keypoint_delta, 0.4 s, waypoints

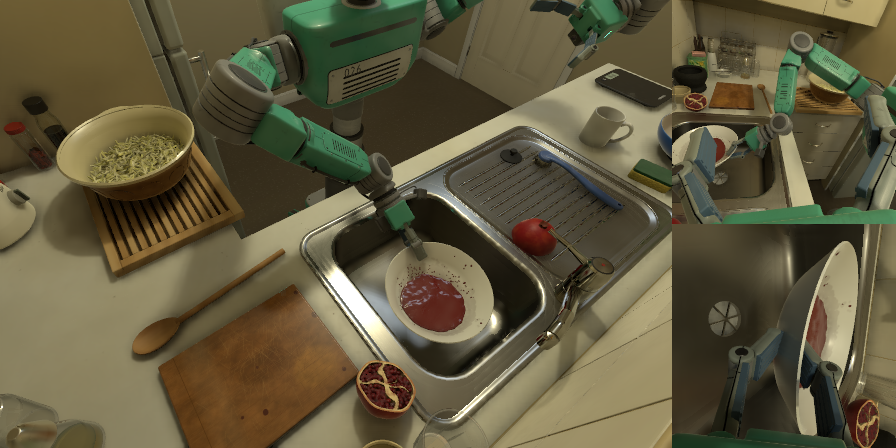R 200 653 443, 53 60 -60, 8 -74 -67, 6. L 403 262 672, -91 7 -40, -40 -39 83, 116. Base. Camera 808, 1 78 63, 100 -1 0

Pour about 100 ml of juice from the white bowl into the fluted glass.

R495454519501490491499498499 L500500500499500501500500501 B500500500
